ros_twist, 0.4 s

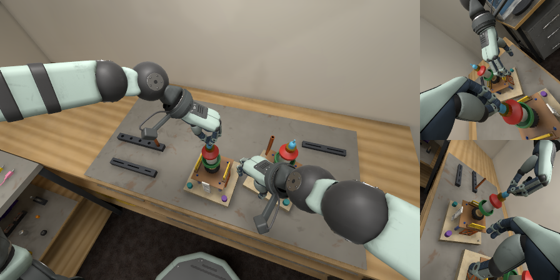R 412 -95 204, 0 0 -100, 65 76 1, 59, tips 12 4 104, 20 75 105, 5 75 105, -8 34 56. L 466 33 263, 0 0 -100, -24 97 0, 0, tips 13 -38 103, 19 -43 105, 5 -39 103, -8 -34 53. Base. Camera 219 -87 675, 50 23 -83, 32 -94 -7

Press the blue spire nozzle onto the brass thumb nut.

right_twist: {linear: {x: -0.001, y: 0.000, z: 0.000}, angular: {x: 0.00, y: 0.00, z: 0.00}}
right_gripper: {position: 0.059}
right_thumb: {thumb_x: 0.000, thumb_y: 0.000, thumb_z: 0.000}
right_index: {index_x: 0.000, index_y: 0.000, index_z: 0.000}
right_middle: {middle_x: 0.000, middle_y: 0.000, middle_z: 0.000}
right_ring: {ring_x: 0.000, ring_y: 0.000, ring_z: 0.000}
left_twist: {linear: {x: -0.001, y: 0.006, z: -0.015}, angular: {x: 0.00, y: 0.00, z: 0.00}}
left_gripper: {position: 0.000}
left_thumb: {thumb_x: 0.000, thumb_y: -0.003, thumb_z: 0.001}
left_index: {index_x: -0.001, index_y: 0.003, index_z: 0.000}
left_middle: {middle_x: 0.000, middle_y: 0.000, middle_z: 0.000}
left_ring: {ring_x: 0.000, ring_y: 0.000, ring_z: -0.003}
cmd_vel: {linear: {x: 0.000, y: 0.000}, angular: {z: 0.000}}
